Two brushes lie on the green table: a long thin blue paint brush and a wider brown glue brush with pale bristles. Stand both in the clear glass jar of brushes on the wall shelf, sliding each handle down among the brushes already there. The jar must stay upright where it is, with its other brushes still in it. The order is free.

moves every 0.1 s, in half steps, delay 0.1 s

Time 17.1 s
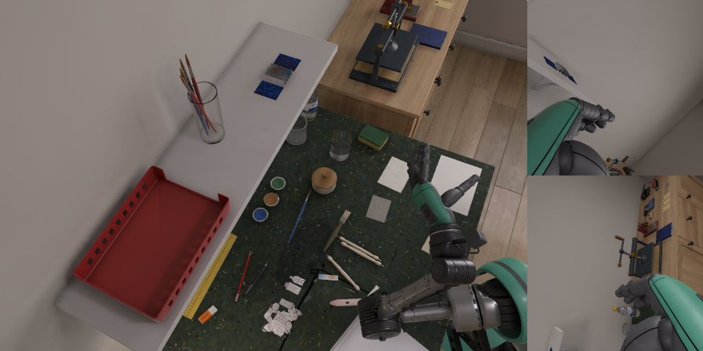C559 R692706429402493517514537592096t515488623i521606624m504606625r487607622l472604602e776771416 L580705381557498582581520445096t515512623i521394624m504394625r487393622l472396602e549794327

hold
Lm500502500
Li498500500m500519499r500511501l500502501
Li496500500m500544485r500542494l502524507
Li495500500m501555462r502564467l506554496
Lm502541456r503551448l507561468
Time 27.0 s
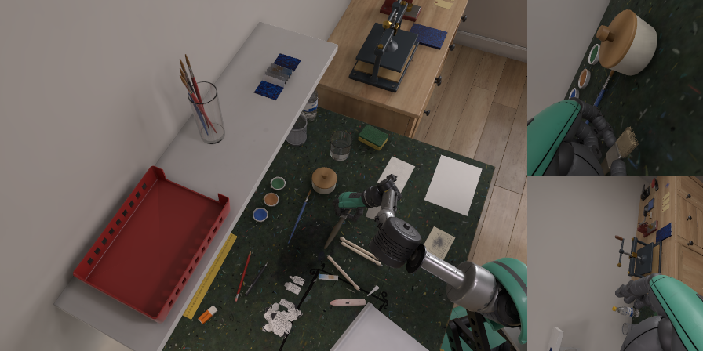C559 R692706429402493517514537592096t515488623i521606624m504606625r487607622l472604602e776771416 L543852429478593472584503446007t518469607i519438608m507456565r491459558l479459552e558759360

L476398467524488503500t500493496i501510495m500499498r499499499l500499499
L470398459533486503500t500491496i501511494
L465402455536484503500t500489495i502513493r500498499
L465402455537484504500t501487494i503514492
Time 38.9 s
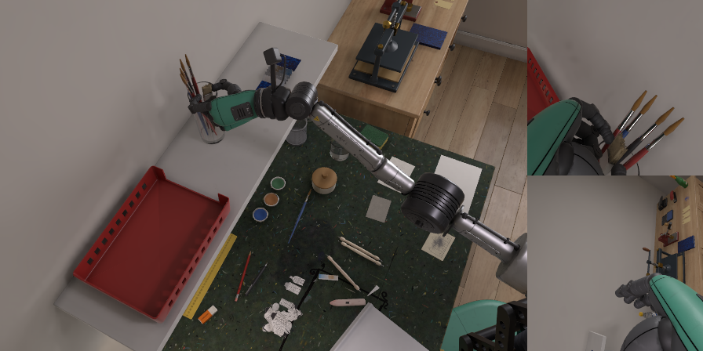C559 R692646429402494517514537592096t515488623i521606624m504606625r487607622l472604602e781711403 L454681417440533573577500564013t517473607i517434608m507456570r490460562l479460557e567708360

L527480470r500500502l500500502
L541480459m500500502r500500502l500500502
L557486449
L575496439r500500502
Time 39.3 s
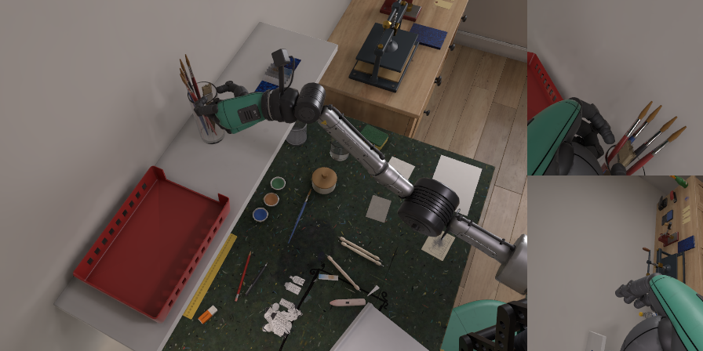C559 R692646429402494517514537592096t515488623i521606624m504606625r487607622l472604602e781711403 L461678411440533573577500564013t517473606i517433608m507456574r490460564l478460559e568720362

L584510438496504499500
L585524448491506498500
L583544465484510496500
L580564484479514497500
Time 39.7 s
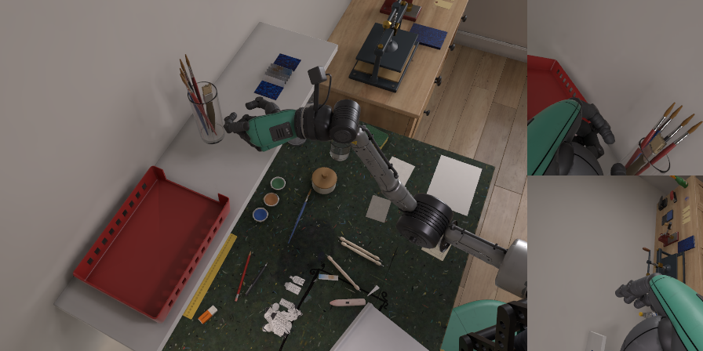C559 R692646429402494517514537592096t515488623i521606624m504606625r487607622l472604602e781711403 L477681400442535573579502562013t517473606i517433608m507456574r490460565l478460559e571738362

L573578497473518497500e520578481
L571584505471520496500e520574475
L570586507470520494500
L571588508470522494500
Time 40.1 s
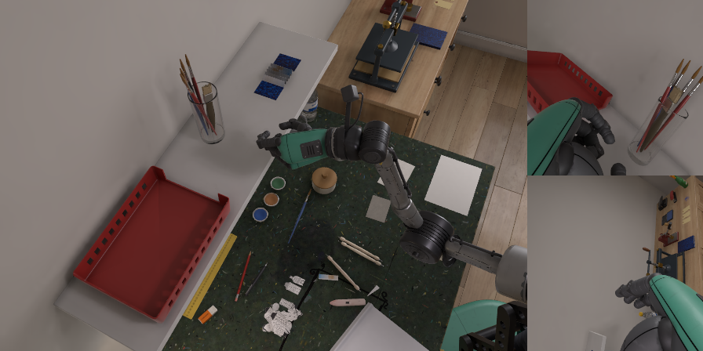C559 R692646429402494517514537592096t515488623i521606624m504606625r487607622l472604602e781711403 L493697399451549572586510551013t517473606i517433608m507456574r490460566l478460559e576753358

L570588510469522496500
L567590513469522496500
L560592517467522494500
L555596520467522494500
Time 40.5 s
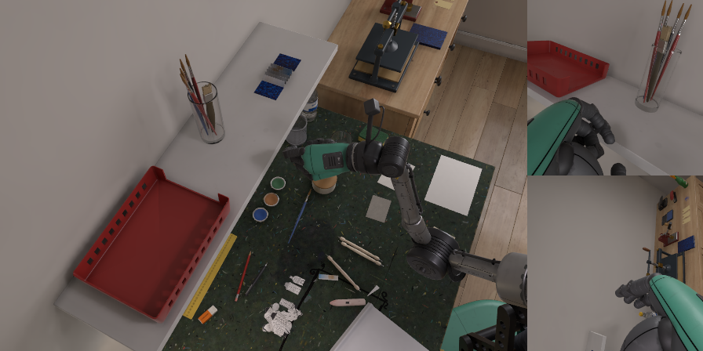C559 R692646429402494517514537592096t515488623i521606624m504606625r487607622l472604602e781711403 L507715401463565566592517535013t517473606i517433608m507456574r490460566l478460559e582765353

L546596526466522496500
L540598531466522496500e520536467
L530598535469522496500e514528470
L520598540469522496500e510522477
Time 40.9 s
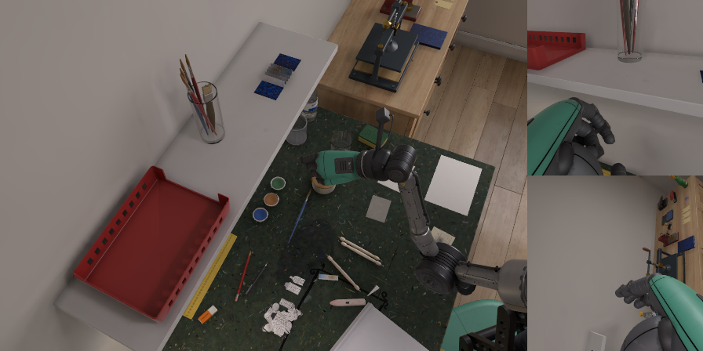C559 R692646429402493517514537592096t515488623i521606624m504606625r487607622l472604602e781711403 L517738407476582552597520514013t517473606i517433608m507456574r490460566l478460559e586773346

L511600548467522494500e505512486
L501598552466522496500
L491596557469522496500
L486596560470522497500
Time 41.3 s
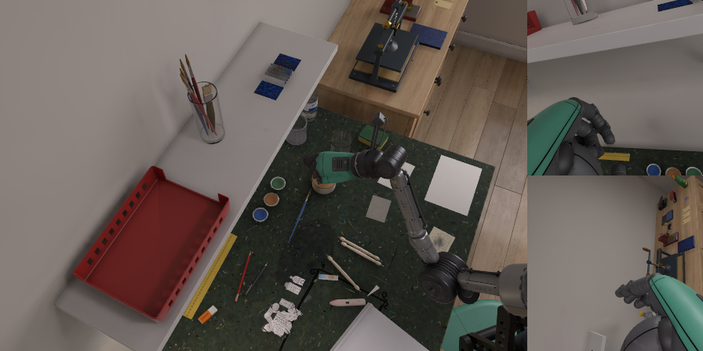C559 R692646429402494517514537592096t515488623i521606624m504606625r487607622l472604602e781711403 L519756416484592536598518496013t517473606i517433608m507456574r490460566l478460559e587774345

L479594562470522497500
L475592563470522497500
L470590565470520497500
L471590568470520497500
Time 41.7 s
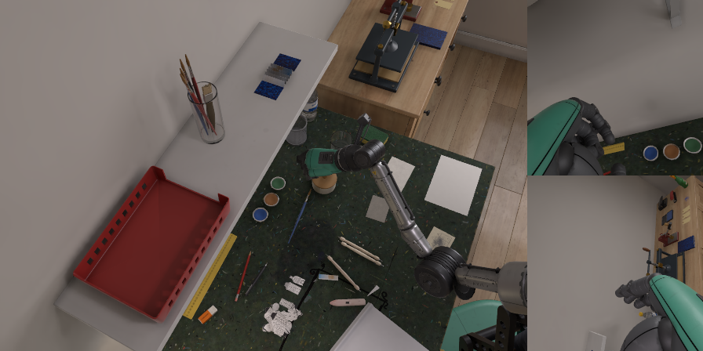C559 R692646429402494517514537592096t515488623i521606624m504606625r487607622l472604602e781711403 L514776427492598517597512478013t517473606i517433608m507456574r490460566l478460559e584768350

L472590564472520498500
L474592558476518500500
L479590546482514499500
L487584532487510499500
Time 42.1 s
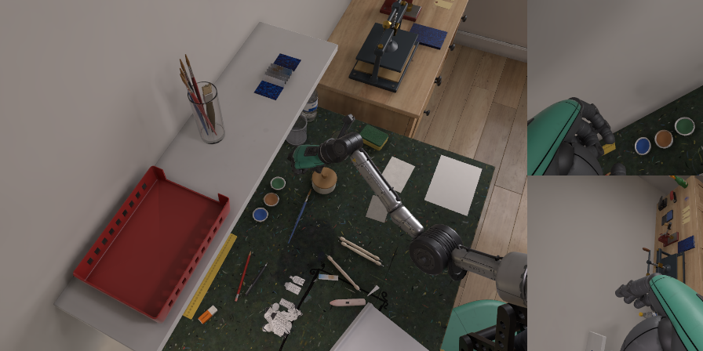C559 R692646429402494517514537592096t515488623i521606624m504606625r487607622l472604602e781711403 L509795439495600498593504464013t517473606i517433608m507456574r490460566l478460559e582756361

L494572519
L498556509499502501500
L499536504
hold
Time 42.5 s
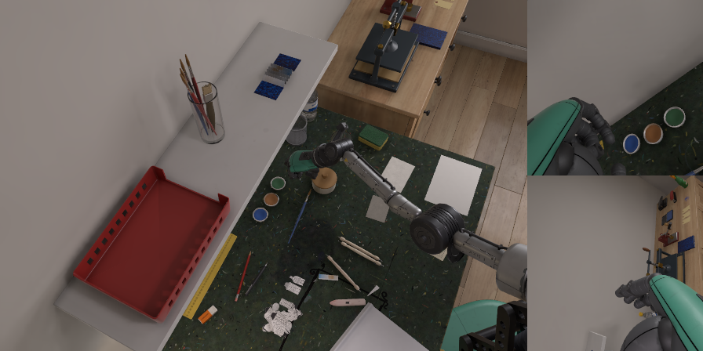C559 R692646429402494517514537592096t515488623i521606624m504606625r487607622l472604602e781711403 L507809442496600494592501460013t517473606i517433608m507456574r490460566l478460559e582750367

hold
L501498501
hold
hold
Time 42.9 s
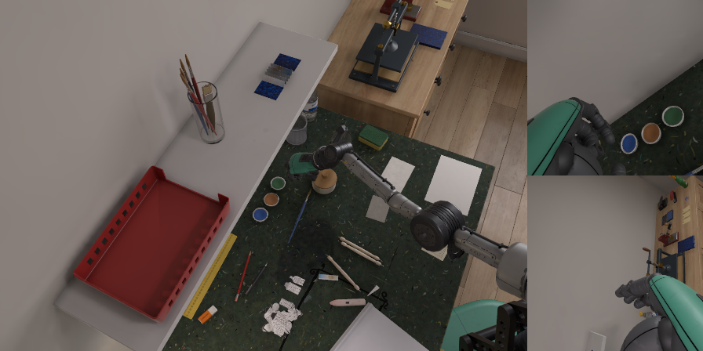C559 R692646429402494517514537592096t515488623i521606624m504606625r487607622l472604602e781711403 L507810442495600494592502460013t517473606i517433608m507456574r490460566l478460559e582750367

R500502500 L500500500
R500510500e499510501 L499510499e499510499
R500520500e497522503 L500522500e499526499
R500534500e495536506 L500536500e499544499
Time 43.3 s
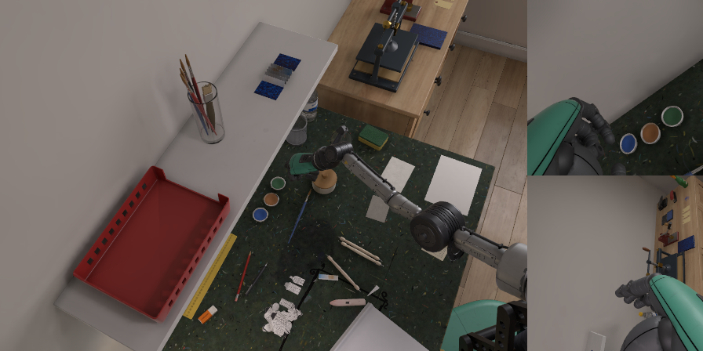C559 R692648429402494517514537592096t515488623i521606624m504606625r487607622l472604602e781713403 L507813442495600494592502460013t517473606i517433608m507456574r490460566l478460559e582751366

R499544501e497544506 L499544501e500552500
R499554501e503552500 L497554500e500552503
R499552501e504550501 L500554500e499554501
R500546500e500546503 L500546500e499554499
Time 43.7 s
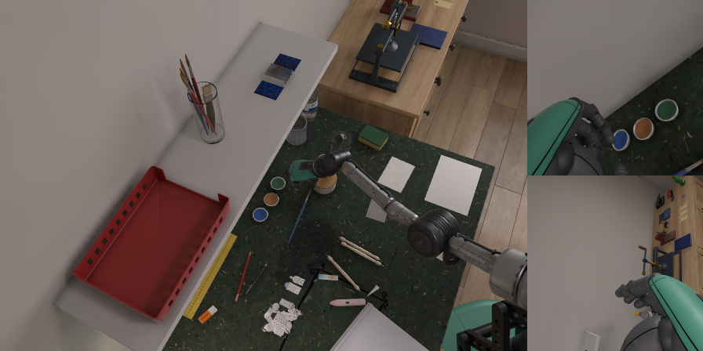C559 R692660430402494517514537592096t515488623i521606624m504606625r487607622l472604602e782723403 L507824442495600494592502460013t517473606i517433608m507456574r490460566l478460559e582762367

R501538501e496540507 L500538500e500556497
R500540500e497540506 L500538500e499556499
R500538500e497540506 L500540500e499556499
R500538500e496540507 L500540500e499556499
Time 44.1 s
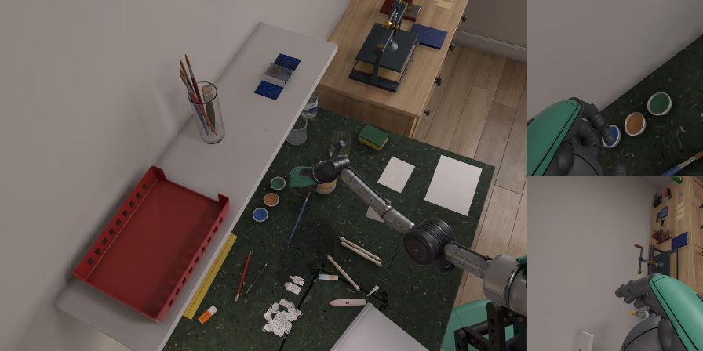C559 R692667430402494517514537592096t515488623i521606624m504606625r487607622l472604602e782732404 L507832442495600494592502460013t517473606i517433608m507456574r490460566l478460559e582773366

R501538501e496538510 L500538500e499556499
R500538500e498538509 L501538499499500499500e499556499
R500540500e498540509 L501540499e499558499
R500544500e498542509 L500544500e499562499
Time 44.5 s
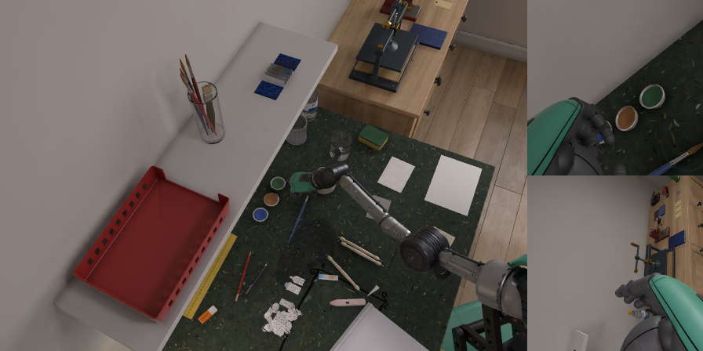C559 R692675430402494517514537592096t515488623i521606624m504606625r487607622l472604602e781740406 L507840442496600493592501460013t517473606i517433608m507456574r490460566l478460559e582785366

R500546500e498546509 L500548500e499564499
R500544500e495544512 L500544500e499564499
R500542500e495542512 L500540500e500564497
R501542499e495542512 L500540500e499564499
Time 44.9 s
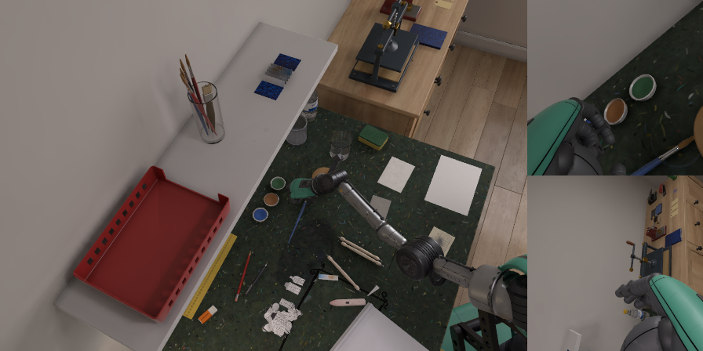C559 R692686430402494517514537592096t515488623i521606624m504606625r487607622l472604602e780749408 L507850442496600493592501460013t517473606i517433608m507456574r490460566l478460559e581798365

R500542497e496544513 L500544500e499564499
R500540497e494540516 L500538500e499564499
R500532497e488536519 L500530500e499564499
R501520496e491524516 L499518501501500501500e499550499
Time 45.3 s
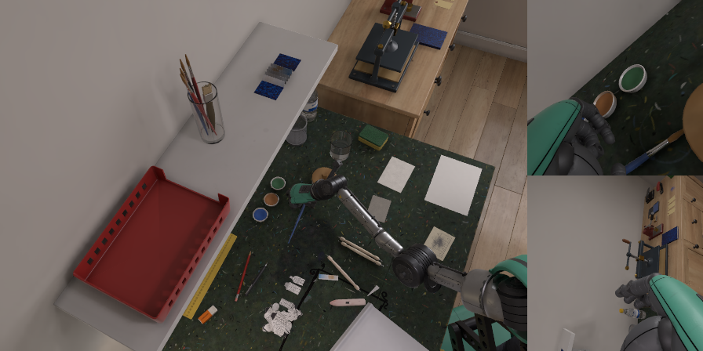C559 R692693430402494517514537592096t515488623i521606624m504606625r487607622l472604602e779758411 L507858442496600494592501460013t517473606i517433608m507456574r490460566l478460559e581811365

R503506494 L499506499e500524500
L499496499e501502501
hold
hold
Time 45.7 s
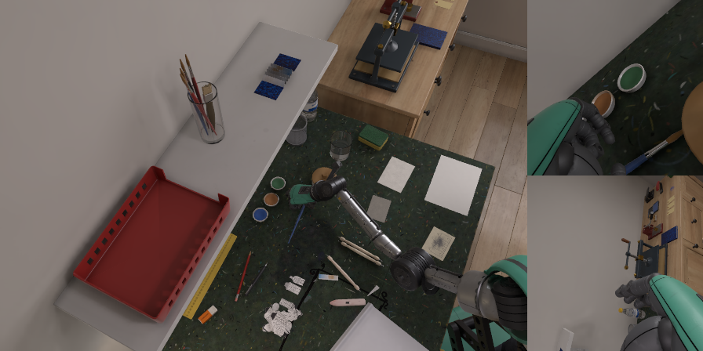C559 R692693429402493517514537592096t515488623i521606624m504606625r487607622l472604602e778759412 L507857442495600494592502460013t517473606i517433608m507456574r490460566l478460559e581814365

hold
hold
L501506501
L504508501
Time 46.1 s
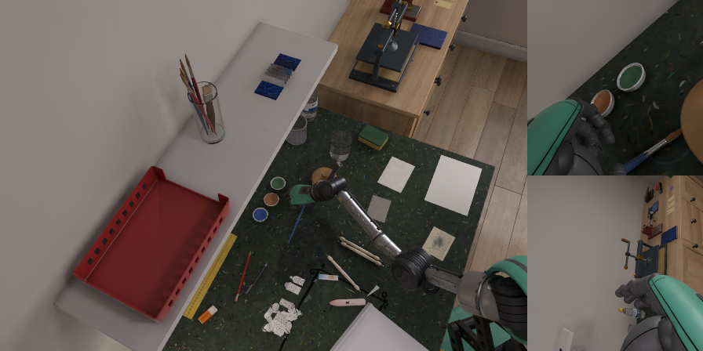C559 R692693429402493517514537592096t515488623i521606624m504606625r487607622l472604602e778759412 L507858442495600494592502460013t517473606i517433608m507456574r490460566l478460559e581814365

L506512503
L507512504
L507512504
L506510503
